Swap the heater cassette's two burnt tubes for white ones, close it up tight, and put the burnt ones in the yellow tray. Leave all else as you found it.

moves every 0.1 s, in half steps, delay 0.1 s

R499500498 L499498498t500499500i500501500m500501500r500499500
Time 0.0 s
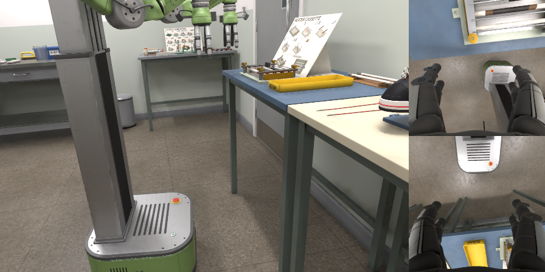C521 R498522524500600500494500600126t518426647i518574647m482574647r482426647e442487478 L530522618500600500506500400126t518574647i518426647m482426647r482574647e462483588

R506500498t500506500i500494500m500494500r500506500 L500500490500510500500t500494500i500506500m500506500r500494500
R519502496t500512500i500489500m500489500r500511500 L504504475500524500500t500488500i500512500m500512500r500488500
R534504492t500511500i500489500m500489500r500511500 L506506465500548500500t500489500i500512500m500512500r500488500
R547506490t500509499i500489499m500489499r500510499 L505506464500576500500t500491500i500511500m500511500r500489500
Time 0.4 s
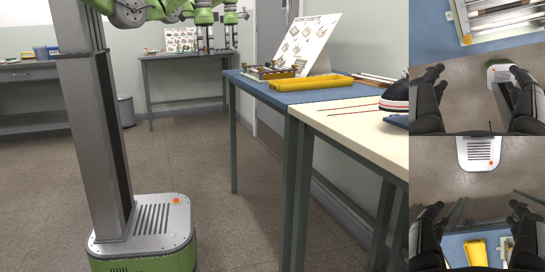C521 R502523524500600500494500600111t518437647i518564647m482564647r482437647e445488480 L531523613500600500487500401110t518563647i518437647m482437647r482563647e462484587

R556506488t500506500i500489500m500489500r500511500 L506506465500596500500t500494500i500511500m500511500r500489500
R562506489t500505500i500489500m500489500r500511500 L506508465500604500500t500495500i500511500m500511500r500489500e503510490
R563508487t500505500i500488500m500488500r500512500 L506506465500606500500t500495500i500511500m500511500r500489500e500500490
R563508487t500507500i500489500m500489500r500511500 L505506464500606500500t500493500i500511500m500511500r500489500e500500490
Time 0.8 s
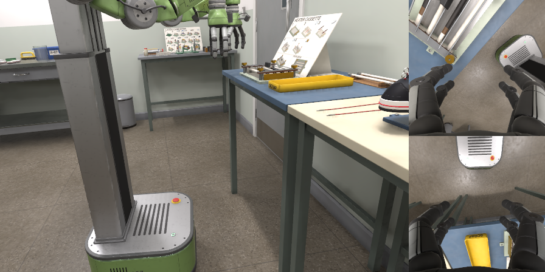C521 R515525521499600500494500600090t518444647i518550647m482550647r482449647e453488485 L532525606500600501423500437090t518556647i518450647m482450647r482550647e462486584

R565506486t500508500i500489500m500489500r500511500e524504509 L505506464500608500500t500492500i500511500m500511500r500489500e501504492
R566506488t500508500i500488500m500488500r500512500 L505506464498608501500t500491500i500512500m500512500r500488500e503504490
R566506488t500509500i500488500m500488500r500512500e529496508 L506506465498608501500t500491500i500512500m500512500r500488500e504504492
R566508488t500509500i500488500m500488500r500512500 L506508465500608500500t500491500i500512500m500512500r500488500e503504490
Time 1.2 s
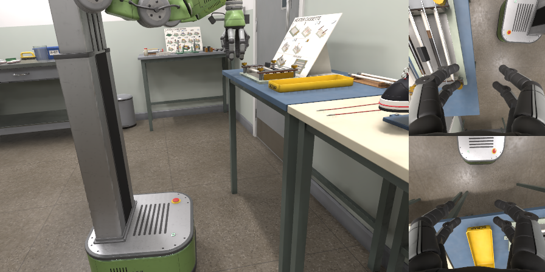C521 R530527519499600500494500600066t518454647i518537647m482537647r482463647e463487488 L534527598500600500401500512066t518545647i518463647m482463647r482537647e462487582

R564508489t500509500i500488500m500488500r500512500 L508506464500608500500t500492500i500512500m500512500r500488500e501498492
R566506488t500510500i500488500m500488500r500512500e529498506 L505506464500608500500t500490500i500512500m500513500r500487500e503500490
R564506489t500512500i500487500m500487500r500513500e522494503 L505506464500608500500t500488500i500513500m500513500r500487500e504504492
R564506489t500512500i500494500m500494500r500506500 L505506464498608501500t500488500i500506500m500506500r500494500e504502492
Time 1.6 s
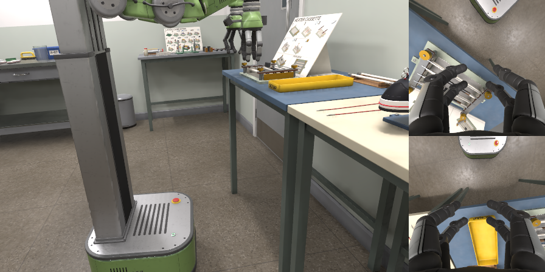C521 R544529516500600500494500600040t518467647i518523647m482523647r482477647e474484490 L536528591500600501440499580040t518533647i518477647m482478647r482522647e462488580

R562506489t500512500i500495500m500495500r500506500 L506506465500606500500t500487500i500505500m500505500r500495500
R557506490t500509500r500502500 L508506464499602498500t500496499i500503499m500503499r500497499e506502491
R544506492t500509497i500483494m500483494r500517494 L506506465499582498500t500490496i500518493m500518493r500482493e504496492
R532502493t500502500i500499500m500499500r500501500 L505504466500556500500t500496500i500501500m500501500r500499500
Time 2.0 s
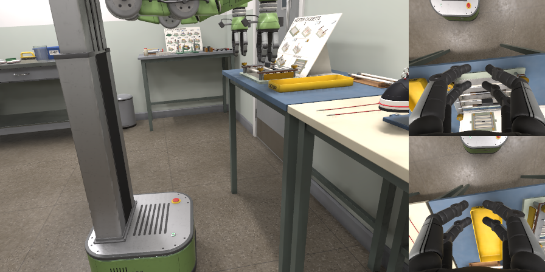C521 R556530514499600500494500600019t518480646i518515646m482515646r482485646e485482491 L538530583500600500508500600021t518522646i518485645m482486645r482514645e463488578

R519502496t500505499i500494498m500494498r500506498 L502504473500530500500
Rt500515495i500484493m500484493r500516493 L500500487500512500500t500499502
Rt500501500i500505501m500505501r500495501
R497498500t500497502
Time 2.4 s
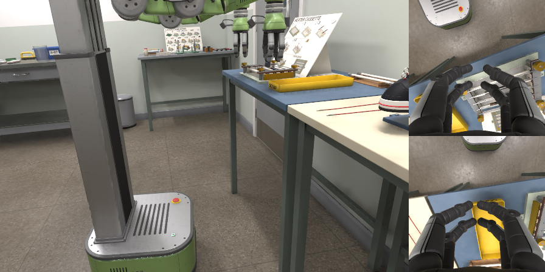C521 R559531514500600500494500600000t518490643i518504642m482507643r482493643e487482491 L538531580500600500522500597019t518518647i518483647m482484647r482516647e464488577

hold
hold
hold
Re503520500 L496498498
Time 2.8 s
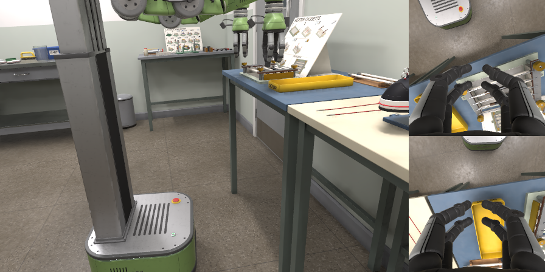C521 R559531514500600500494500600018t518483647i518517646m482517646r482483646e487482491 L538531580500600500522500598018t518517647i518483647m482483647r482517647e464488577

R496498498
hold
hold
hold
B501500501
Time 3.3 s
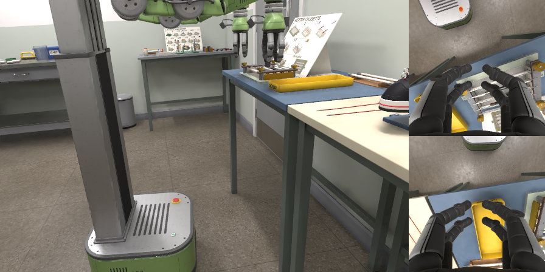C521 R559531514500600500494500600018t518483647i518517646m482517646r482483646e487483491 L538531580500600500522500598018t518517647i518483647m482483647r482517647e464488577

B506497509
B515493523
B525489538
B535486551
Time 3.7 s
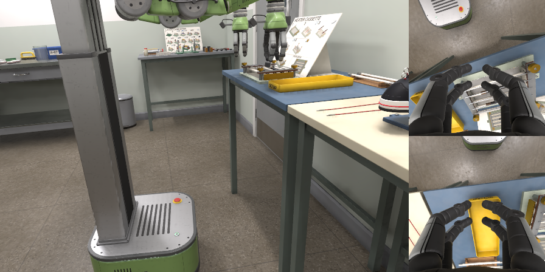C521 R564530521500600500488500599018t518483647i518517646m482517646r482483646e495483494 L539530585500600500516500599018t518517647i518483647m482483647r482517647e467488578

B542484562
B547483569
B549482572
B548482571
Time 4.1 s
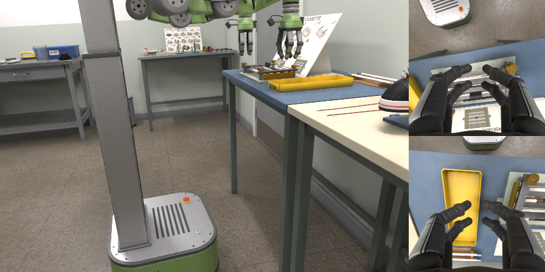C521 R584531544500600500468500595018t518483647i518517646m482517646r482483646e520483504 L547531603500600500496500600018t518517647i518483647m482483647r482517647e475488581

B545483568
B540484561
B533487550
B524490536
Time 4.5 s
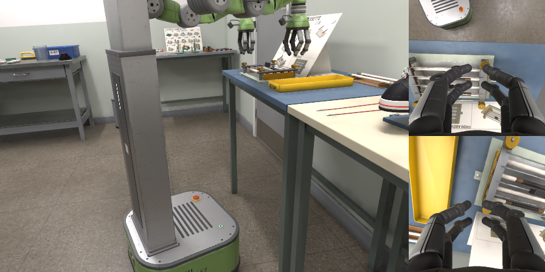C521 R596531569500600500452500587018t518483647i518517646m482517646r482483646e540483518 L548531620500600500478500597018t518517647i518483647m482483647r482517647e482488585

B514494521
hold
hold
hold
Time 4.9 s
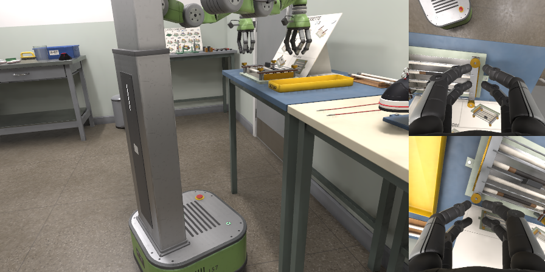C521 R597531574500600500448500586018t518483647i518517646m482517646r482483646e543483521 L548530623500600500474500597018t518517647i518483647m482483647r482517647e483488586

hold
hold
hold
hold
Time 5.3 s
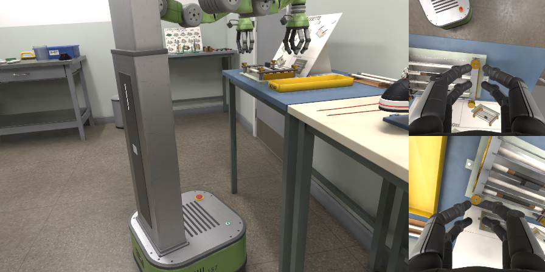C521 R597531574500600500448500586018t518483647i518517646m482517646r482483646e544483521 L548531623500600500474500597018t518517647i518483647m482483647r482517647e484488586

hold
hold
R495500496500512500500 L495500496500512500500
R495504496500526500500 L498504497500530500500
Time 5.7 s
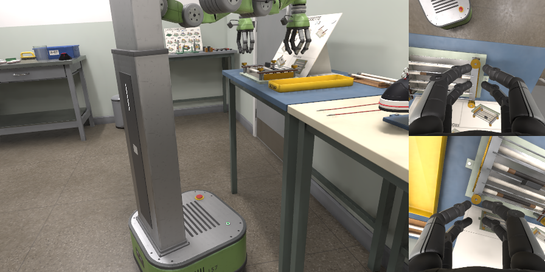C521 R597531574500600500451500587018t518483647i518517646m482517646r482483646e543484521 L548531623500600500477500597018t518517647i518483647m482483647r482517647e483488586

R498504497500548500500 L498504497500554500500
R498504497500568500500 L496506495500576500500e498506497
R495504496500582500500 L496504495500590500500
R494504495500590500500 L495504496500596500500
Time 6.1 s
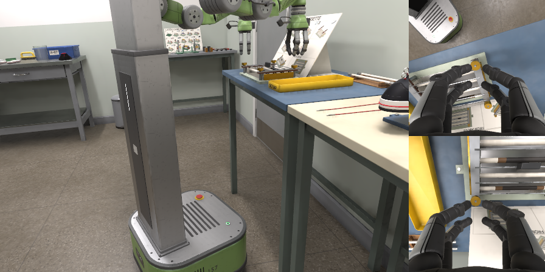C521 R597532574500600500496500600018t518483647i518517646m482517646r482483646e543487521 L547532622500600500529500596018t518517647i518483647m482483647r482517647e483490586

R494504495500594500500 L495502496502600499500e498504497
R495504496500594500500 L496506495502600499500
R495504496500594500500 L496506495500600500500e499506498
R496506495502592499500e500516500 L498504497500600500500e501500502
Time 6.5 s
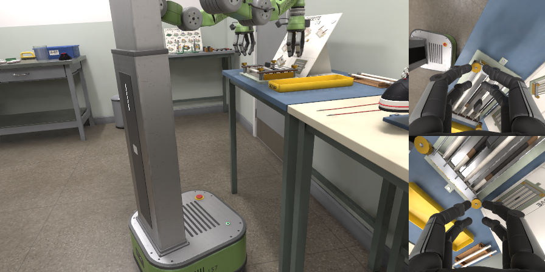C521 R596533573500600500562500579018t518483647i518517646m482517646r482483646e543492521 L547533622500600500586500551018t518517647i518483647m482483647r482517647e482492585

R498506497502592499500 L496506498500600500500
R496504498500588500500 L495504496502596499500
R496504498500572500500 L496506495502582499500
R498506497500552500500 L498506497500562500500
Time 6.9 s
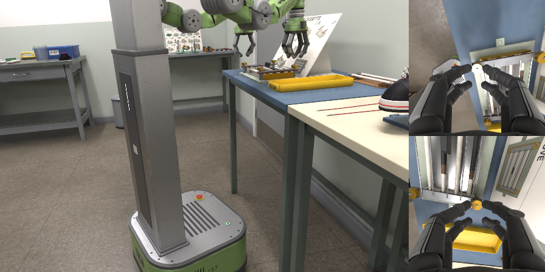C521 R595535573500600500596500528018t518483647i518517646m482517646r482483646e543495521 L547535621501600500599500484018t518517647i518483647m482483647r482517647e482495585

R498510497500530500500 L499508498501536502500
R498510497500514500500 L499510498500516500500
hold
R499500498
